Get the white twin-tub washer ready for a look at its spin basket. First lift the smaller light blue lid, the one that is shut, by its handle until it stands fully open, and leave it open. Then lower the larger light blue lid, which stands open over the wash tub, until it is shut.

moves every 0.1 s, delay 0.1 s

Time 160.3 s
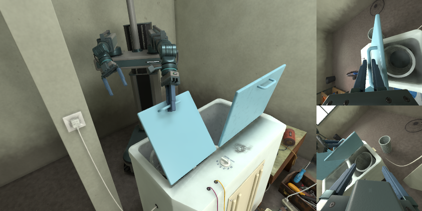C528 R442575440536567435413549502080e417533506 L504582391491577437448550569011e507533455

L501493494502507518497
L503492491503506518500
L506490488503505518500
L508489485504504517500
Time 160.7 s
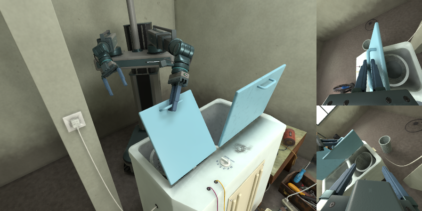C528 R442575440536567435413549502080e417533506 L504580388469574441443536574010e518533450

L510488482505504517500
L512489480506503516500
L514489478507502515500
L516491476508502513500
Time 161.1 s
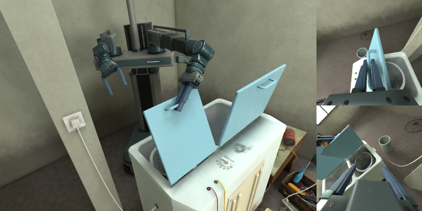C528 R442575440536567435413549502080e417533506 L510576380447567448440513579010e536533435

L518492474509502512500
L519494473508501510503
L521496471508501508497
L522498470508501505500
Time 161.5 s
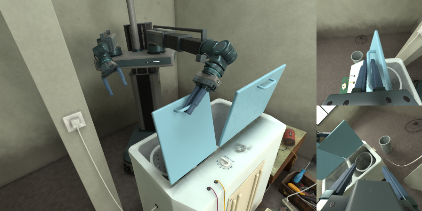C528 R442575440536567435413549502080e417533506 L517573369436563456440494579010e549533418

L523501469508501503500
L520502472507501501496
L517503477505501499500
L513502484503501498500
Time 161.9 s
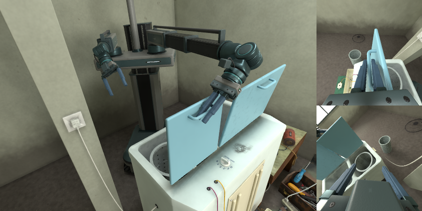C528 R442575440536567435413549502080e417533506 L526574358433564463441483579010e558533405

L509501489503501498500
L504500495
L501498499
hold
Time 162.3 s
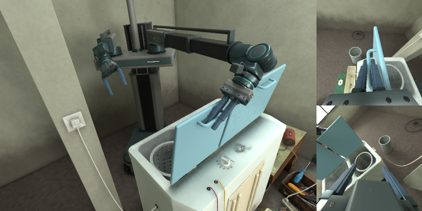C528 R442575440536567435413549502080e417533506 L530576352434568467441481578010e561533397

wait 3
L499497501499501500510
hold
hold
L499497501500500501500
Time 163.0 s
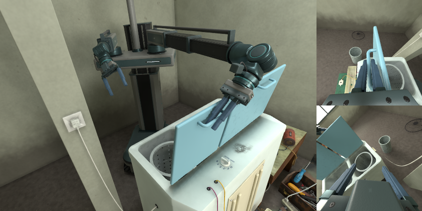C528 R442575440536567435413549502080e417533506 L530576352434567466441482579020e561533397

R499499501
hold
L500495501499499502500
L501489499496499505500
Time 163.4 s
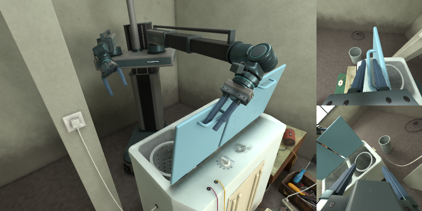C528 R442575440536567435413549502080e417533506 L530575352433566466441481579020e562533397

L503480496493498508500
L505471494490497512500
L506464495489497515500
L506461496488497515500
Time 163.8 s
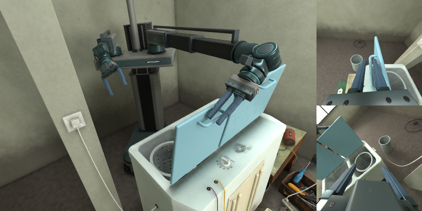C528 R442575440536567435413549502080e417533506 L532567350427553458441482579020e566533400

L515466505490497513500
L529478519494498508500
L540489531
L544495535
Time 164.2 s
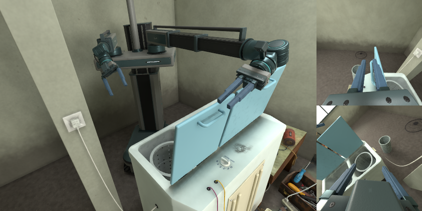C528 R442575440536567435413549502080e417533506 L541557354422537450441482579020e576533406

L544497535
L544497535
L544497535501500500500
L543498535
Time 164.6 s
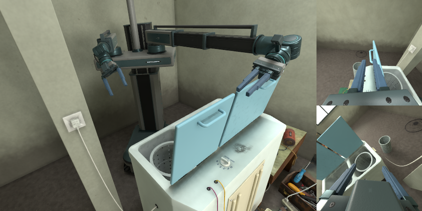C528 R442575440536567435413549502080e417533506 L560556368421536450441481579020e592533419

L544498535
L543498535
L544498536
L544498536
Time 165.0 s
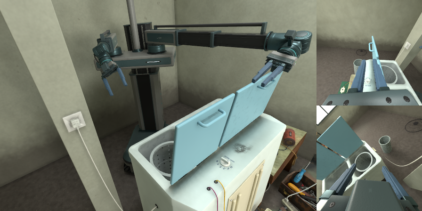C528 R442575440536567435413549502080e417533506 L582556385421536450441481579020e613533435

L543497535
L543497535
L537500531501500499500
L525505522503501497500
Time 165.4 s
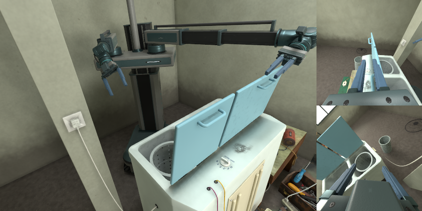C528 R442575440536567435413549502080e417533506 L600557399421536450441481578020e629533447

L511506512503501497500
hold
hold
hold
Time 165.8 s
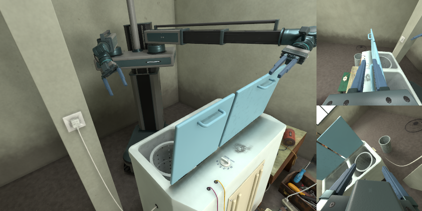C528 R442575440536567435413549502080e417533506 L603559401422540452441480578020e632533448

L499498501
L499500502501501499500
L498508503503501496500
L497516503505502492500
L495520505507502490500
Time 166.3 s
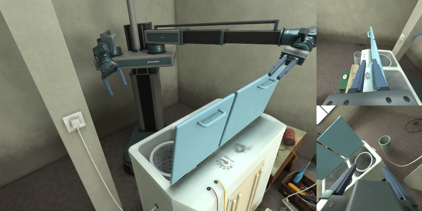C528 R442575440536567435413549502080e417533506 L603561402423544454441480578020e632533448

L494520507507502490500
L495520508508503490500
L496521506508503489500
L497517504507502491500
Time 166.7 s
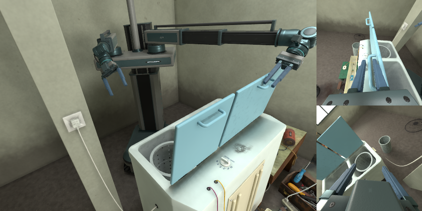C528 R442575440536567435413549502080e417533506 L601572404430561463442480579020e626533445

L497512504505502493500
hold
L499501502501500498500
hold
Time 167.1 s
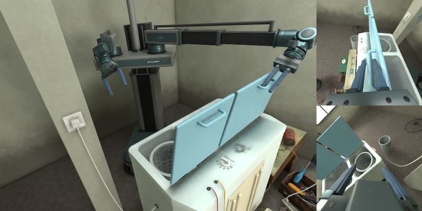C528 R442575440536567435413549502080e417533506 L600576405433567467441480578020e623533443

hold
hold
hold
L499497501500500500493
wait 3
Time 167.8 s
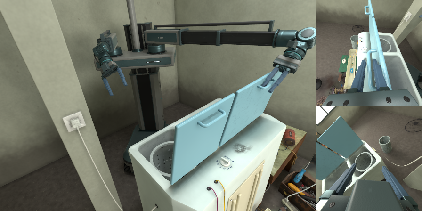C528 R442575440536567435413549502080e417533506 L600576405433567467441480578018e623533443

hold
hold
L496497505499500500500
L489495511497500500500
L481493519495499501500
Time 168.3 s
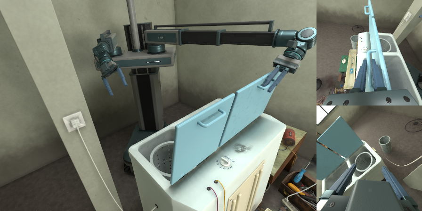C528 R442575440536567435413549502080e417533506 L599575406433566467441480578013e622533446

L475491527494499500500
L473492531492500499500
L473495531491500496500
L475498529491500494500
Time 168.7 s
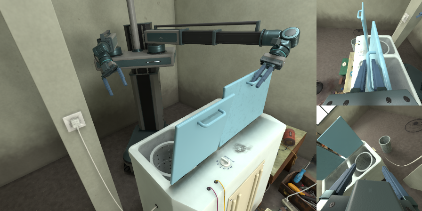C528 R442575440536567435413549502080e417533506 L590573416434563460441489580013e610533461

L477501527491500491500
L480505524491500488500
L482508522492500485500
L484509519493499483500
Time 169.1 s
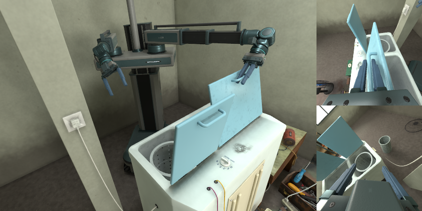C528 R442575440536567435413549502080e417533506 L582575426442565452440505580013e599533473

L487510516494498482500
L490511514496497482500
L493511512497496481500
L496510511498495481500
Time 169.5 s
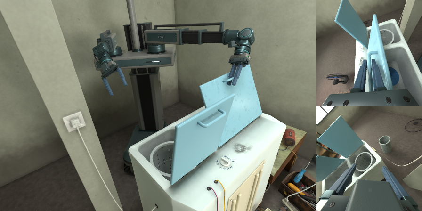C528 R442575440536567435413549502080e417533506 L576580433463574444443529577013e578533487

L497508511499494481500
L498506511499494482500
L499504512500493482500
L500501513500492482500
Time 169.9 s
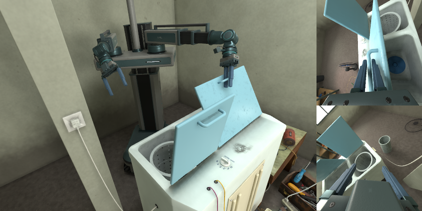C528 R442575440536567435413549502080e417533506 L575583438489580441447545571013e563533494

L501498513500491482500
L501496514500491483500
L502494515500490483500
L502492515500491485500
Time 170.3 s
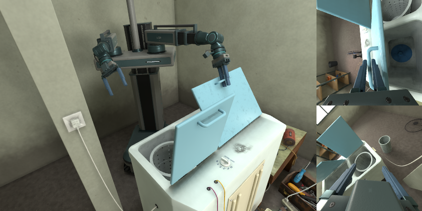C528 R442575440536567435413549502080e417533506 L576583442513580441451557566014e551533499

L501492513500493489500
L501494509500495493500
L500496504
hold
